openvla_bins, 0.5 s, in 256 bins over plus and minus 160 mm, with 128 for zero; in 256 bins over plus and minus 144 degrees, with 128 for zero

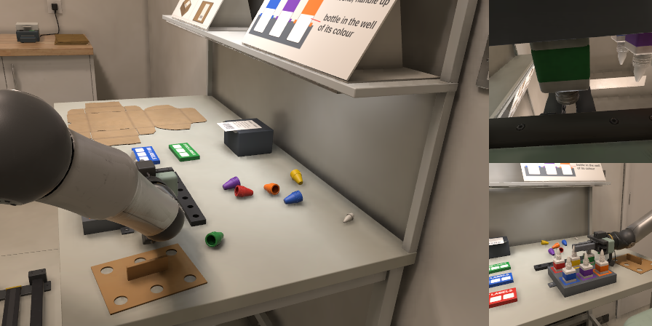R -225 7 900, -39 -38 84, -92 12 -37, 10. Base. Camera 465, 5 -92 -39

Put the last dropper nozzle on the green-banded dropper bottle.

128 129 128 127 128 128 61 128 128 128
